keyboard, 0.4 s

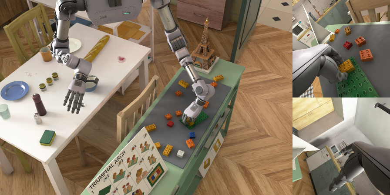R -366 1163 1043, -29 71 -64, 20 -61 -77, 96, tips 15 -12 123, 26 105 124, 5 106 125, -16 106 122, -40 102 103. L 214 1530 1267, -2 100 1, 78 1 63, 30, tips 15 -23 124, 22 -68 125, 5 -68 124, -12 -42 56, -28 -39 51. Base. Camera 2356, -2 72 69, 100 3 0

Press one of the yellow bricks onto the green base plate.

L> r17 w4 z17 thumb -1 11 0 index 1 -10 0 middle 0 -12 2 ring 0 1 6 little 0 1 5
